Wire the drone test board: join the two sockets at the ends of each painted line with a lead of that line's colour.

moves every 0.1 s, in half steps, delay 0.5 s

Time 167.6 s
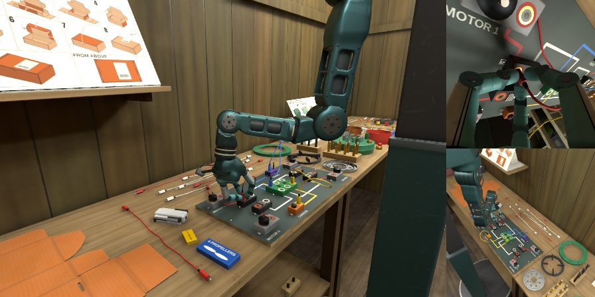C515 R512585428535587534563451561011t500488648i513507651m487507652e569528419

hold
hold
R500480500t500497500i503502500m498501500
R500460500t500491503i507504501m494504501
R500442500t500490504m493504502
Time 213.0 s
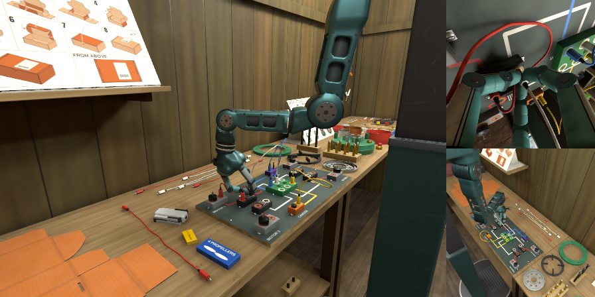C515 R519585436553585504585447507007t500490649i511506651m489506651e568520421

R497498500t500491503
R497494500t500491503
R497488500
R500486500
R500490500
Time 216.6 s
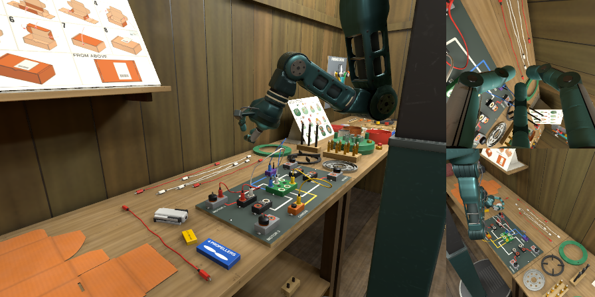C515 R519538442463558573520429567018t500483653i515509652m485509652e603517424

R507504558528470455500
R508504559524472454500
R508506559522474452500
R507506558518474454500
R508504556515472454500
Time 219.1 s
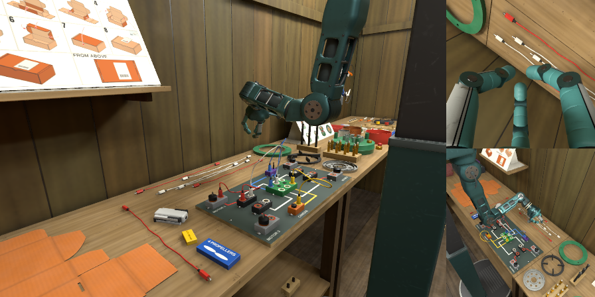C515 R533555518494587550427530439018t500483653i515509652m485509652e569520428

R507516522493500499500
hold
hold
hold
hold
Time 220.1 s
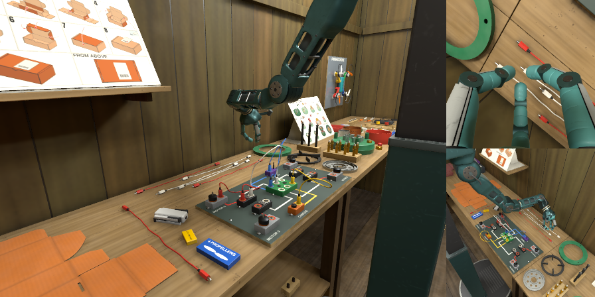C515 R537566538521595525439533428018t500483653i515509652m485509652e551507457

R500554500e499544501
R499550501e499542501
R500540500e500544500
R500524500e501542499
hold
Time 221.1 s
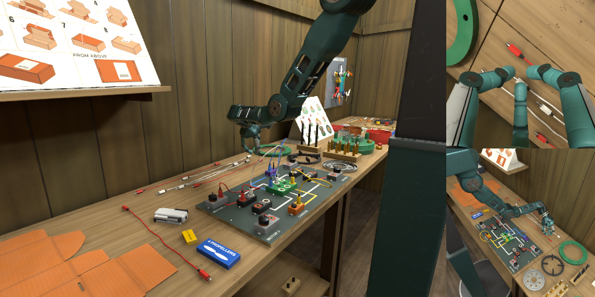C515 R537582538521595525439533428018t500483653i515509652m485509652e551521458

R538560521500522500500
R536560520500518500500
R516538512500508500500
R504524501
R500512500
R503508500
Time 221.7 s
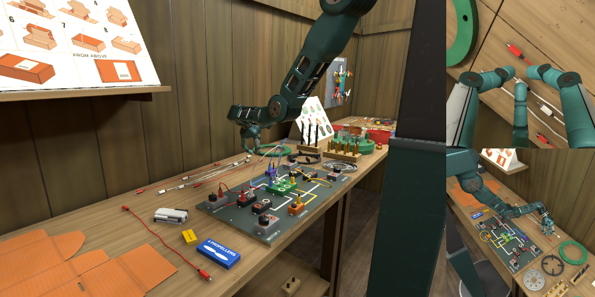C515 R538583539522594524437533429018t500483653i515509652m485509652e550521459

R507510504
R512510508
R512510508t500502500i498499500m502499500
R510510507t500500501i496498500m504498500
R507508504t500499500i496498500m504498500
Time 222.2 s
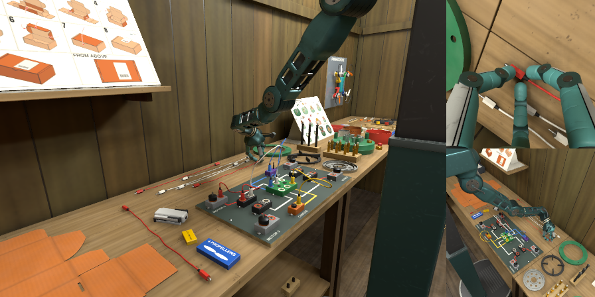C515 R543593542524594523432533435018t500483653i515509652m485509652e548515467

R507508501t500497501i500500501m502499500
R507508501t500504498i493496496m507496496
Rt500506498
R504504501t500506498i492495496m508495496
R503496500t500506498i492495495m508495495
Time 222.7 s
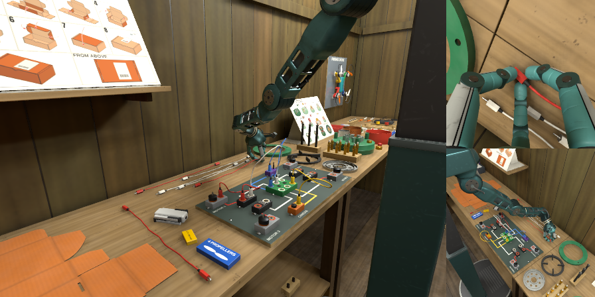C515 R545593544524594523432533435014t500486651i514508652m487508652e548513469

R503490497t500506498i490494495m510494495
R501478499t500507497i490494494m510494494
R501466499t500507497i489493494m511493494
R500456500t500508496i488492493m512492493
R500456497i487492492m513492492
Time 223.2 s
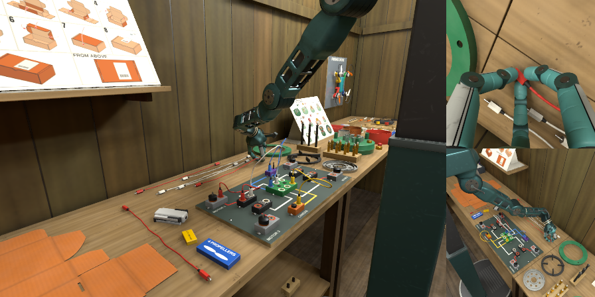C515 R545593544524594523432533435011t500487651i512507652m488507652e548513469

R500468500t500509495i486491491m514491491
Rt500510495i485491491m515491491
Ri484490490m516490490
Rt500511494i483490489m517490489
Rt500512494i483489489m518489489
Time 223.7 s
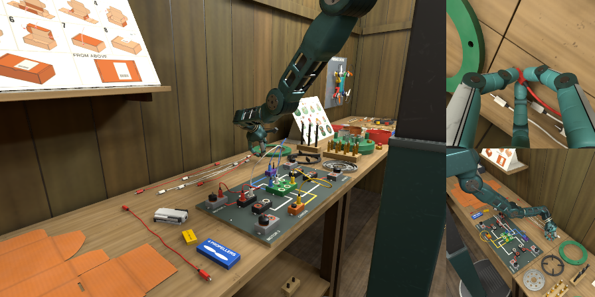C515 R546587544524595522432533435009t500488651i511507651m489506652e551518465

R499498499t500512493i482489488m519489487
R500486500497498503500t500513493i481488487m520488487
R501470499492496506500t500514492i480488486m520488486
R507450493486494509500i479487485m521487485
R513436482482490513500t500515491i478487484m522487484
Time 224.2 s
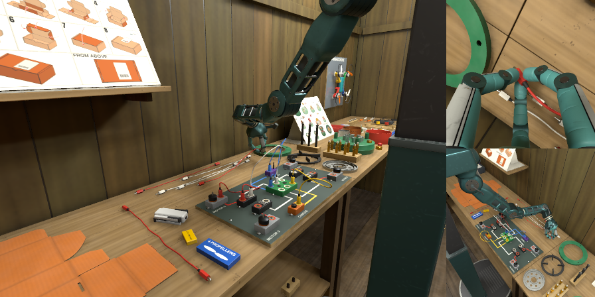C515 R546583544524595522432533435008t500489651i511506651m489506651e552519464

R526438466479488516500t500516491i477486484m523486483
R536450446477488516500t500516490i476486483m524486482
R545464430475488518500t500517489i476485482m525485481
R551472422475488518500t500518489i475485481m526485480
R555478417475488518500i474485480m526484479
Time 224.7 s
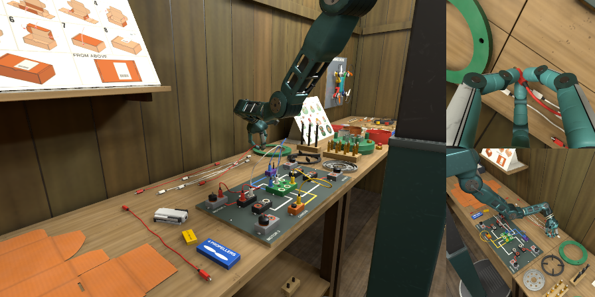C515 R546577543520596518432527432007t500490650i511506651m489506651e554520463

R553480416477488516500t500519488i473484479m527484478
R555480414477488516500i472484478m528483477
R555482414475488518500t500520487
R553486416475488518500t500521486i471483476m529483476
R552494417474488517500m530482475
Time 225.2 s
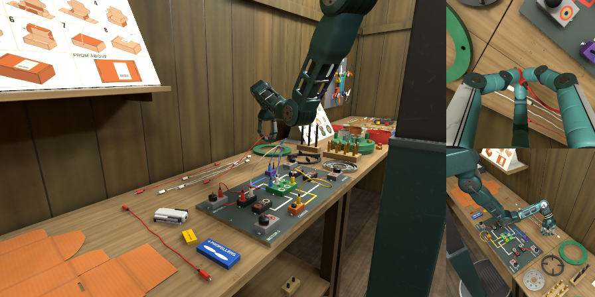C515 R555565529503600500438502422007t500490650i511506651m490506651e564527455

R549514426472488518500t500522485i469482474m531482473
R541538437474488519500
R527566459478490515500t500523484i468481473m532481472
R513586480485492511500t500524483i467481471m533481470
R505582494
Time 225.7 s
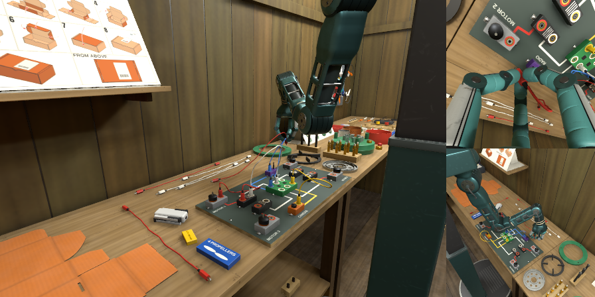C515 R568560506489597479448477418006t500490650i511506651m490506651e573532446

R500562500t500525482i466480469m534480468
R499534501500500500500
Ri465480468m535480467
hold
hold
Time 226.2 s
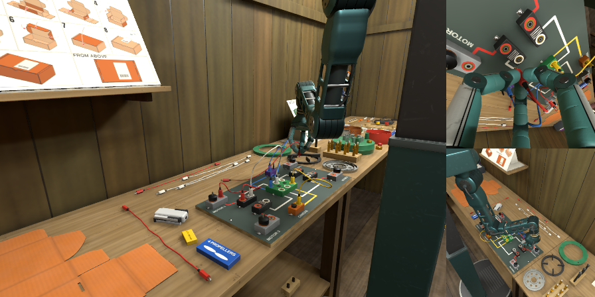C515 R577572492479589459461454420006t500491650i510506651m490506651e578534439

R501504501503500497500
R503508503501500496500
R501510501
R501508501
R500508500
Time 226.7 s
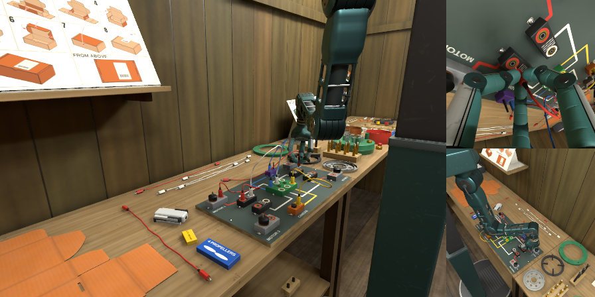C515 R577580492478588458462452421005t500491649i510506650m490506651e578534438

R500508500
R500506500
hold
hold
R499506499
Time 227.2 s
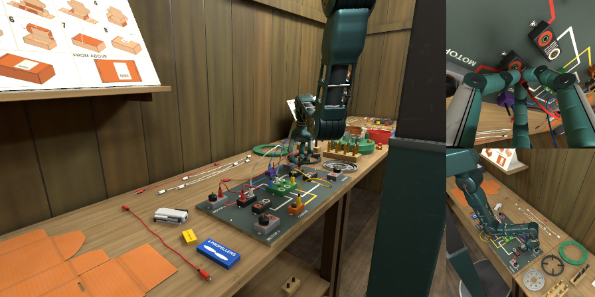C515 R577582492480589458461454420005t500491649i510506650m490506651e578534437

R499510499
R500514497
R500516497
R500518497
R498520496
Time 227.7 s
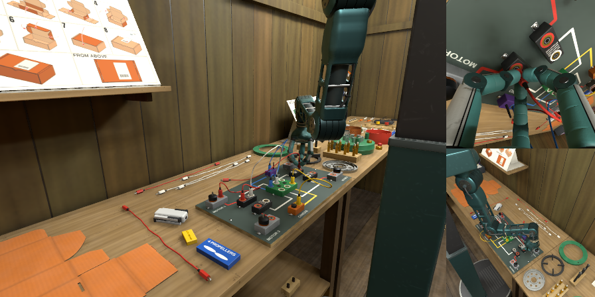C515 R577583492480589459461454420005t500491649i510506650m490506650e578534437

R498520496
R497522494
R497522494
R497522494499498499500
hold
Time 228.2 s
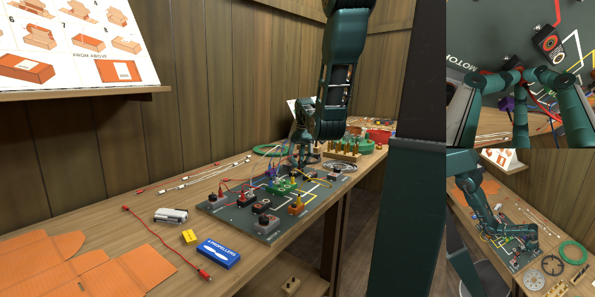C515 R577585492480589459461454420005t500491649i510506650m490506650e578534437

hold
hold
hold
R500510497
R500502500
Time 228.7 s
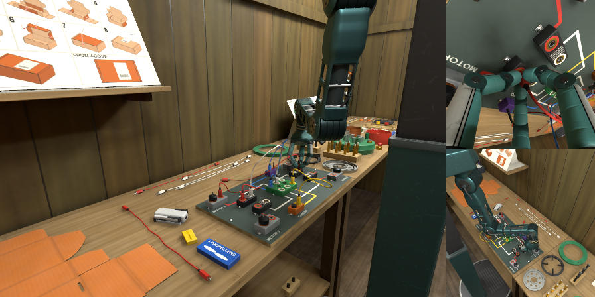C515 R577586492480589459462455420005t500492648i511506650m490506650e578534437

R501500501
R501498501t500518488i472484477m528484477
Rt500507496i489494494m511494494
Rt500500499i500500501m500500501
Rt500499500i501500500m499500500
R500500500i501500499
Rm500500499
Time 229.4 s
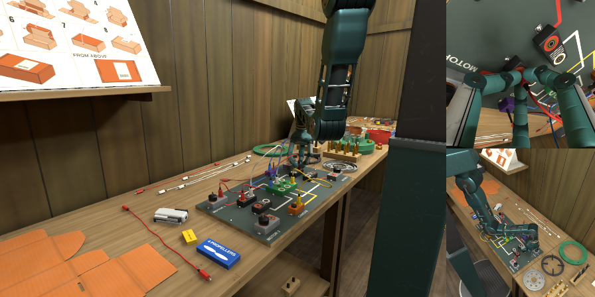C515 R577585492481589458462454420005t500492648i511506651m490506650e578534437

Rt500500499
hold
R500498500m501499499
R500494500
R500490500
R500486500i499499500m502499499
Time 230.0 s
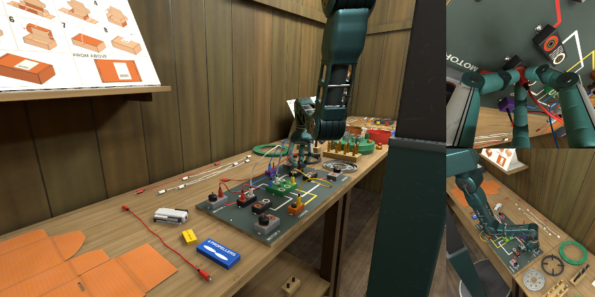C515 R577585492480589458462454420011t500489648i513508651m487507651e578534437

R500486500
R500490500i498499499
Rt500501499i499500499
Rm499500500
Ri501500500
R500496500t500498501i503502501m497502501
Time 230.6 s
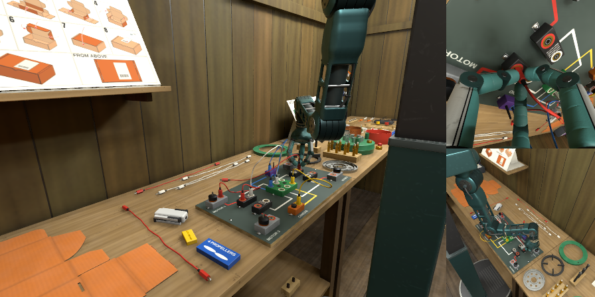C515 R577583492480589459462454420010t500489648i513507651m487507651e578534437

R500480500t500491503i506504501m494503501
R500462500t500490504i506504502m494504502
R499444499t500492503
R499434499501502501500t500498502i500500501m501500501
R499442499507510504500t500501500i497498499m503498499
R500454497514520505500t500512495i484491491m517490491
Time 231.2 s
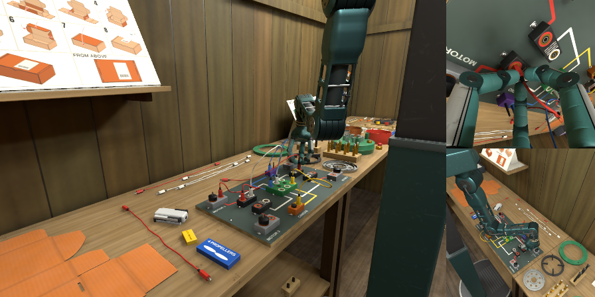C515 R577582492480589458462454420012t500488648i513508651m487508651e578534437

R498460496520534511500t500503501i498499501m502499501
R497458494526546516500t500506498i492495496m509495496
R495460493525552520500t500495503i506503504m493504504
R494466495524554522500t500497502
R490468496521554525500
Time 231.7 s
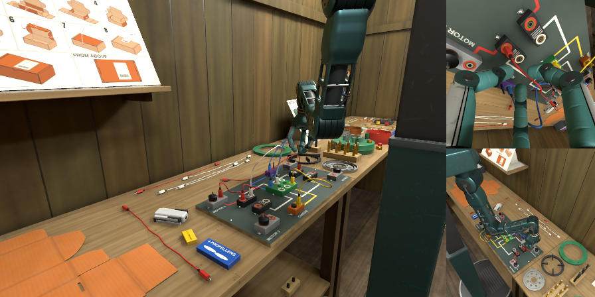C515 R577568492477590463459457420020t500481651i516509651m485509651e578534439

R486470495519552526500
R481470494517552529500
R480470492515552531500
R476470494514550535500
R473472494511550538500
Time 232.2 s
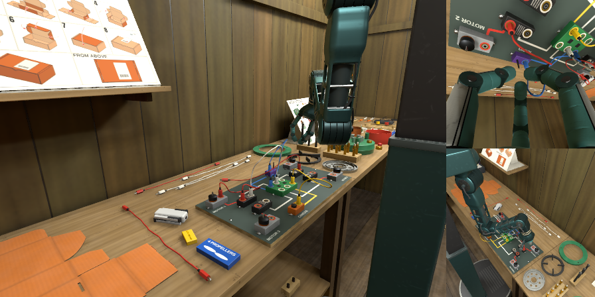C515 R575558492455589497433464435015t500483652i513508652m487508652e579535429

R470474494506548541500
R469476496503544544500
R467480497500540547500
R466482496498538550500
R464482494494536551500
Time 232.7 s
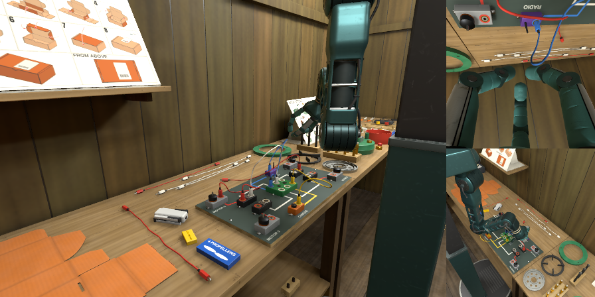C515 R569549492440572534421451463018t500483653i514508652m485509652e576536414

R463482496492536553500
R457484496491534551500
R453486495485532552500
R445488495476528549500
R440490497468522547500
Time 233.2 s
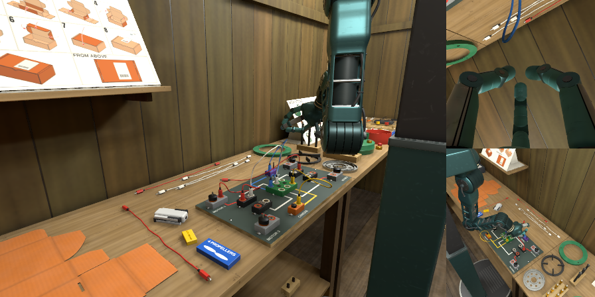C515 R561543491433546559438422490018t500483653i514508652m485509652e572534401

R439492498462518541500
R439496498459518536500
R443500497459520530500
R447504495459522527500
R452508493459524524500
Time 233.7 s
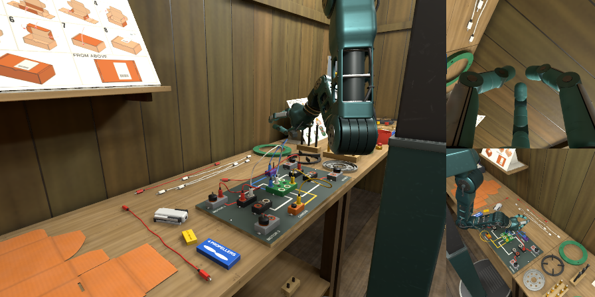C515 R549539490437527573478404516018t500483653i514508652m485509652e573531391

R453512492459528527500
R456516492459530530500
R457518493459532533500
R460520493460534534500
R461522492460536534500
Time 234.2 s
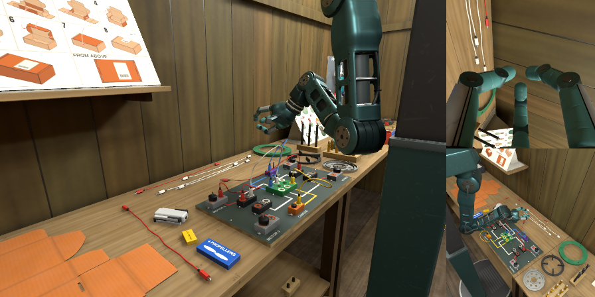C515 R534539489441535573511414550018t500483653i514508652m485509652e581533397

R466526490459534533500
R470528491459534533500
R473528494457534531500
R473530494456532530500
R474530495451530526500
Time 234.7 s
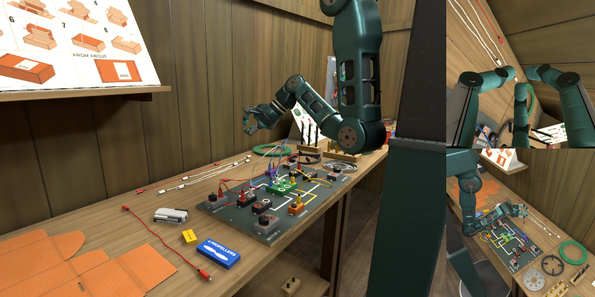C515 R523543487451547574548444567018t500483653i514508652m485509652e584534402

R477530498450530522500
R479530499447530519500
R480532501447530516500
R485532502447530516500
R487532502448530515500
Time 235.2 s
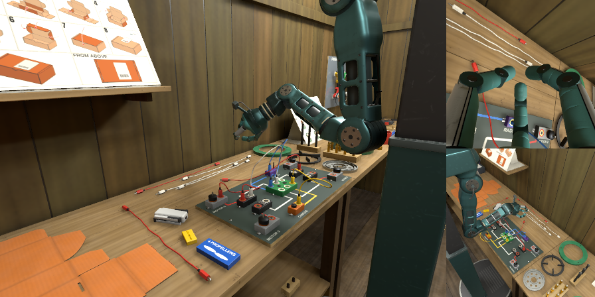C515 R516551485458562566578487561018t500483653i514508652m485509652e586534404

R493534502447530513500
R494538503447530511500
R494556503446528505500
R494574503446524499500
R497578503459516495500
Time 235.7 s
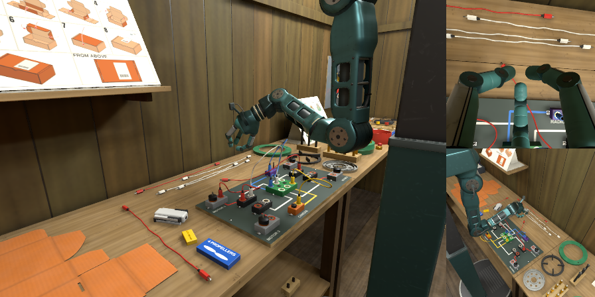C515 R511560485462582543590524535018t500483653i514508652m485509652e582536411

R499570501473508491500
R500544500
R501516499497500497500
hold
hold
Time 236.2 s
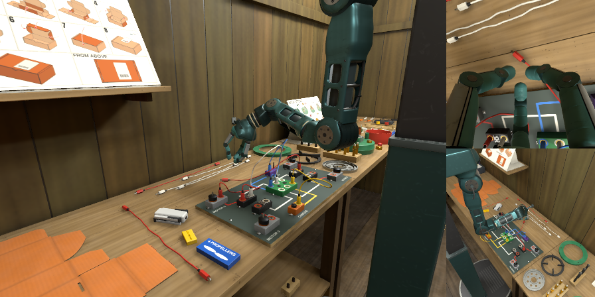C515 R509574484464593510593536498018t500483653i514508652m485509652e577536419

R478530504500506500500
R459556506499510499500
R463556504
R482536502
R496520502
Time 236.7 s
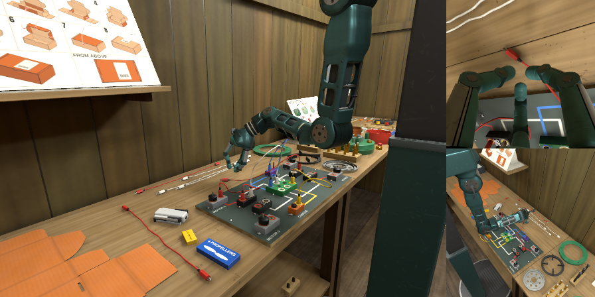C515 R509582484468595503594533493018t500483653i514508652m485509652e575536423

R500512500
R496506502
R492508500
R486508501500500500500
R486508501t500502500i498499500m502499500
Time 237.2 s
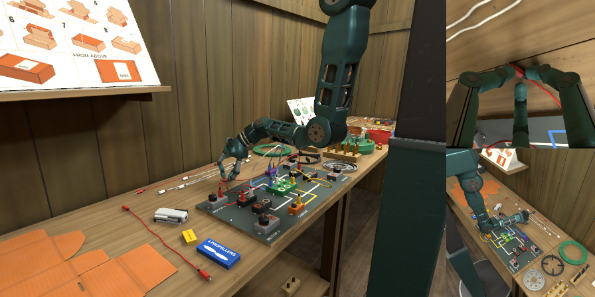C515 R503592485469595504594532489018t500483653i514508652m485509652e573536425

R490508499t500500501i496498500m504498500
R493506499t500499500
R496506499i496498500m500500499
R494506500t500504498i493496496m507496496
R494504500t500506498m508495496
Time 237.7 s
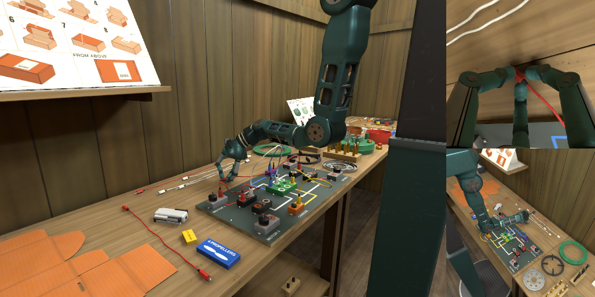C515 R501593485467594504594533489017t500484652i514508652m485509652e572536426

R496500499i493496495m509495495
R499496499t500505498i492495495m510494495
R500490500t500506498i491494495m510494495
R500478500t500507497i490494494m511493494
R500464500t500507497i489493494m512493494
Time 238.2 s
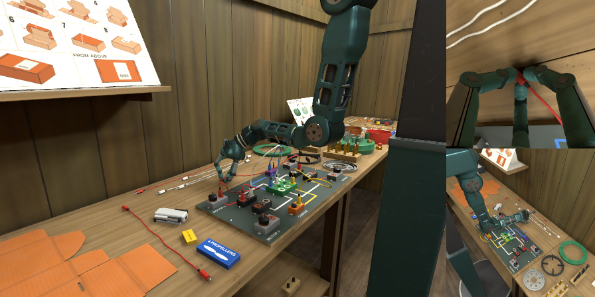C515 R500593486468594504594533489011t500486651i511507652m487507652e572535427

R500454500t500508496i488493493m513492493
R500454500t500508496i487492492m513492492
R500470500t500509496i486492492m514491492
Rt500509495i485491491m515491491
Rt500510495i484491490m516490490
